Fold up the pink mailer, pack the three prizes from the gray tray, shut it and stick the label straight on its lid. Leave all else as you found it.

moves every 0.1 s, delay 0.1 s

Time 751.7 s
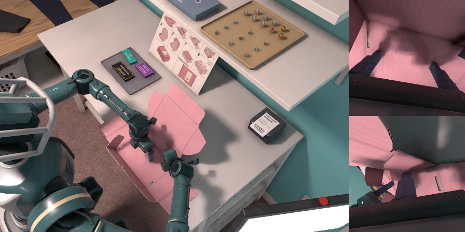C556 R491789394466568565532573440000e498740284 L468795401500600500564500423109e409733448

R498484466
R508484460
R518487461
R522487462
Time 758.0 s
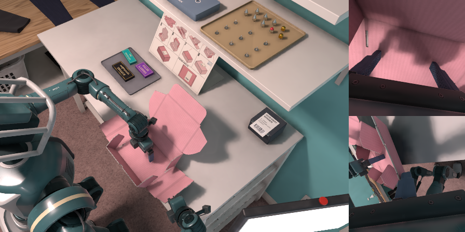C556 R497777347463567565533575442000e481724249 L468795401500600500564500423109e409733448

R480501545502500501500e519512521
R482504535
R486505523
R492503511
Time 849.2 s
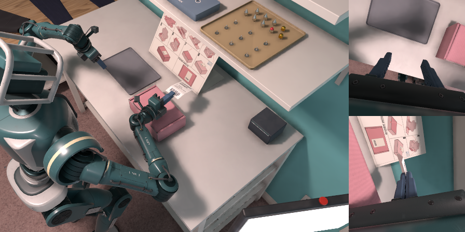C556 R495756457567500575500400500000e493758348 L417745488525594523569500427066e343720511

R451497521500498500500e488517538
R450497521500497500500e484516540
R451497521500497500500e482515540
R451498521500498500500e479514541
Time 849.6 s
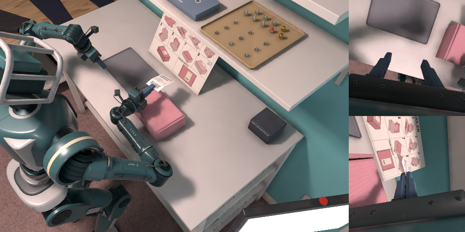C556 R473754466564500577500400500000e486765366 L417745488525594523569500427066e343720511

R452497521500498500500e476512540
R466498515e482507527
R486499506500499500500
hold
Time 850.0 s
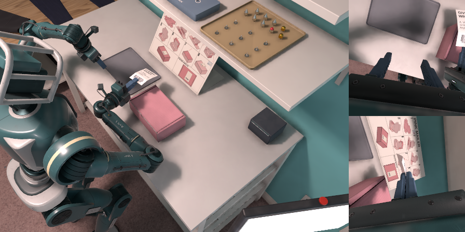C556 R459754472563500578500400500000e478768378 L417745488525594523569500427066e343720511

hold
hold
R500500500
B500500498
B497498487
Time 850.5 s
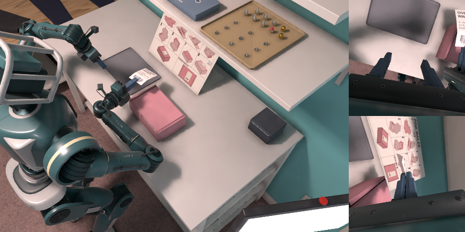C556 R459754472562500578500400500000e478768377 L417745488525594523569500427066e343720511

B493495469
B490492453
B488491444
B487491442
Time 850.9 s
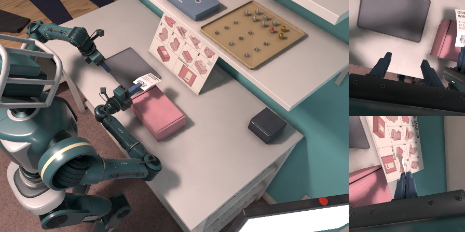C556 R468754459570500571500400500000e476768360 L428745479527594521561500420066e359720509

B488492446
B491494457
B495496474
hold
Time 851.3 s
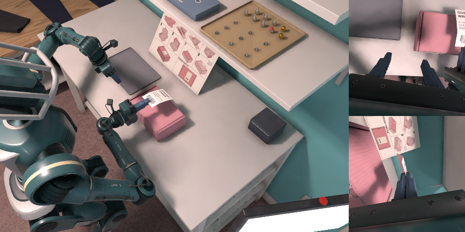C556 R476754439580500560500400500000e471768342 L440745464530594517548500412066e375720505

hold
hold
hold
hold
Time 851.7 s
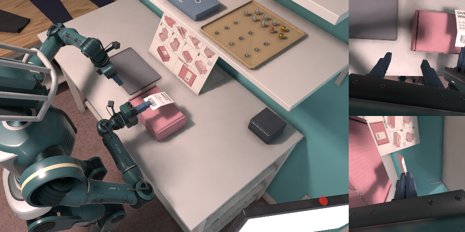C556 R477754438580500560500400500000e471768342 L440745464530594516548500412066e375720506

R498510500e500500500 L518500497498499503492e516489496
R496518501500499500500e496506496 L537501494496497505484e531479491
R499513500 L545500492496497506500e539483486
R500505500 L544500492496497506489e541493483
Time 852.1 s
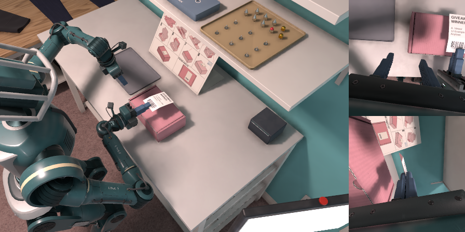C556 R476758438580500560500400500000e470770341 L451745463524596514550500413050e386714502

L543500493496497506500e539496481
L544500493496497506492
L544500493497497506500
L544500492497497505492
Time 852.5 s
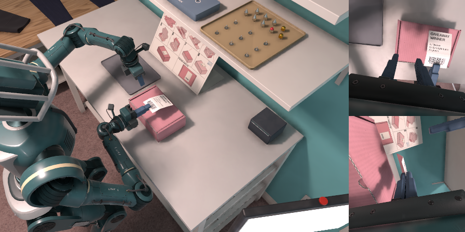C556 R476759438580500560500400500000e470770341 L470745459514599508554500416034e404713492

L544502491496496505500
L541505489496496506500
L534515483496497506500
L525523479496497505500
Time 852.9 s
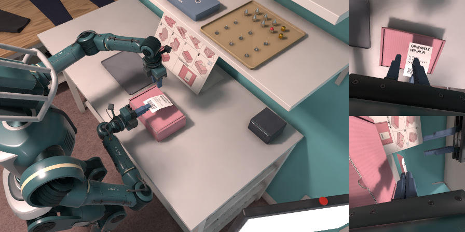C556 R476759438580500560500400500000e470770341 L488747455504600503559500419026e419712477

L513518486498498503500
L504507495
hold
hold
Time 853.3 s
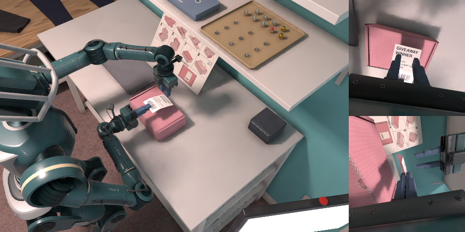C556 R476759438580500560500400500000e470770341 L493752450500600500560500420026e423714472

R500503501 L499505499
R500506502 L498511498
R500513501 L498518499
R500518500 L499524500
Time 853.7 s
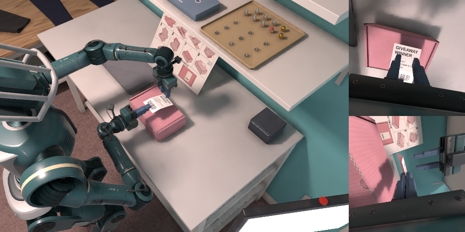C556 R476760439580500560500400500000e469771341 L492756450500600500560500420026e422717473

R500520500 L500530500e498512503
R500519500 L500533500
R500514500 L500531500
R500508499 L500526500
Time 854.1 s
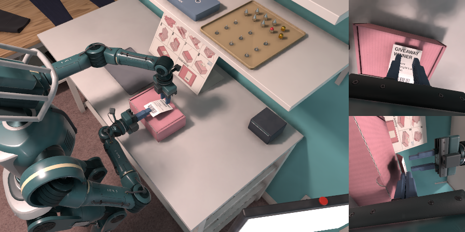C556 R476769439580500560500400500000e467773339 L492769450500600500560500420026e421723474

R500503500 L500519500
L500512500
L500508500
L500505500
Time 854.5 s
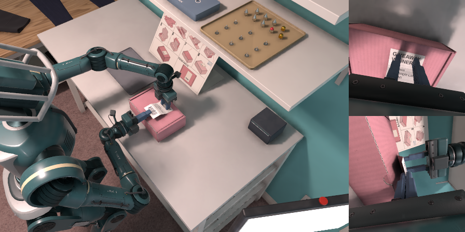C556 R476770439580500560500400500000e467773339 L492776449500600500560500420026e421726474

hold
hold
R500499499500500500513
hold
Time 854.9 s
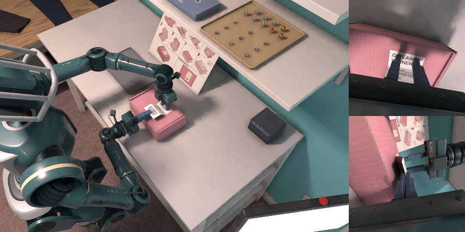C556 R476770439580500560500400500000e467773339 L492776449500600500560500420026e421726474

R500500500
hold
R497501497 L500503500
R490500492
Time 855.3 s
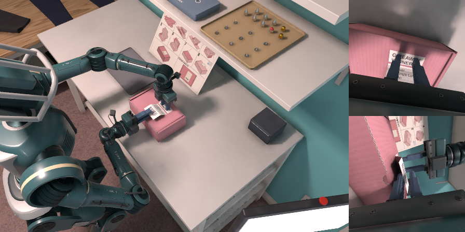C556 R476770439580500560500400500013e467774339 L492777449500600500560500420026e421726474

R483500487
R476500484500500500503e495505494
R481506486500500500515e495504495
R492517493e495505495
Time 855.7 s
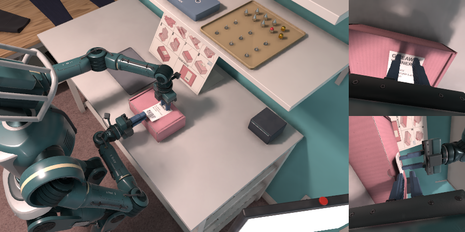C556 R468770433580500560500400500021e465776336 L492777449500600500560500420026e421726474

R501519500500500500505 L498502500
R506513504 L494502497
R505506505 L490503493
L486503489
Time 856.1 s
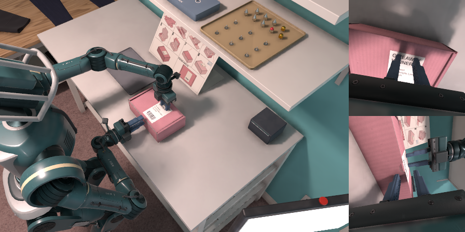C556 R468777433580500560500400500030e464777335 L491777449501600500561500420026e420727476

L484503488
R502500501 L484503488
L484503488
L484503489
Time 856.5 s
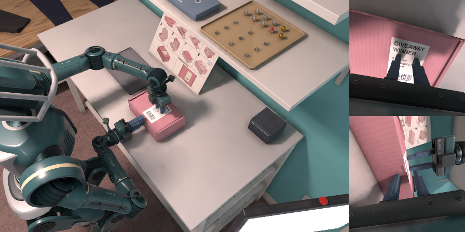C556 R468777433580500560500400500030e464777335 L485777444501600501561500420026e417728479

L484503488e496500505
L484503488
L484503488
L484503488
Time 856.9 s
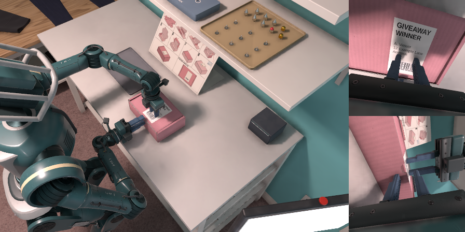C556 R468777433580500560500400500030e464777335 L478777439501600501561500420026e415728481

L488503491
L494503495
hold
hold
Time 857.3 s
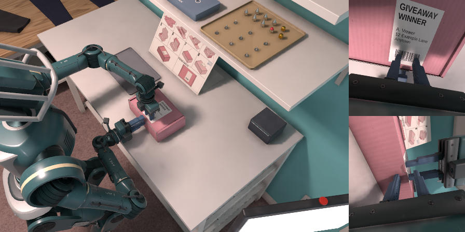C556 R468777433580500560500400500030e464777335 L474777436501600501561500421026e415729482

hold
R495496496 L499491499
R490491491500500500507 L498478501499501501514
R493487483 L494465510
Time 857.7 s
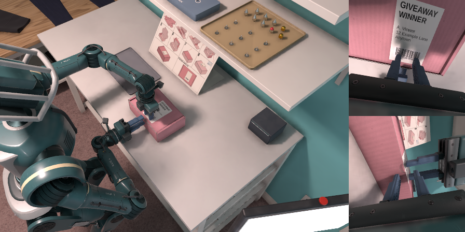C556 R466775431580500560500400500030e464777335 L474773436500600500560500420026e415727482

R500483478500500500514 L487461519500500500529
R505481476 L484460523e484476518
R505481477e510490482 L485463521e483470516
R503488486 L490477513e489477509
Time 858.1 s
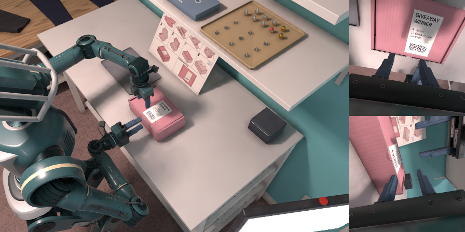C556 R467767421580501561501400500044e467774327 L467756445500600500560500420055e408717489

hold
hold
R500500500
hold
